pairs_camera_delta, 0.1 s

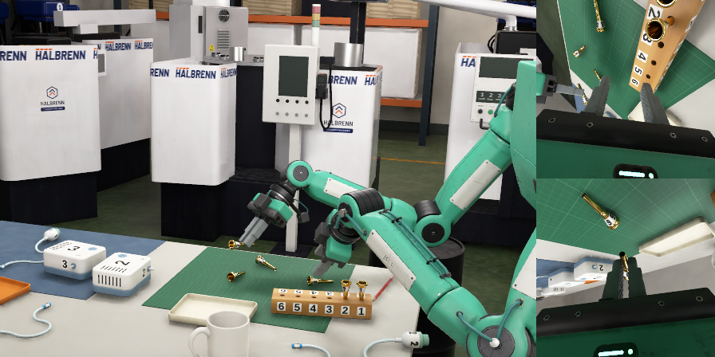R -52 152 1670, -60 76 -25, 60 21 -78, 8. L 113 180 1491, -33 59 74, -13 75 -65, 42. Base. Camera 647, 3 -97 -24

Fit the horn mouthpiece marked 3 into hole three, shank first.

R: position x=+24 y=+2 z=-24 rotation rx=-0.4 ry=-3.4 rz=-0.7 grip=-8 | L: position x=-15 y=-5 z=-2 rotation rx=+5.4 ry=-0.9 rz=-8.3 | base forward=+0 left=+0 turn_left=+0.0
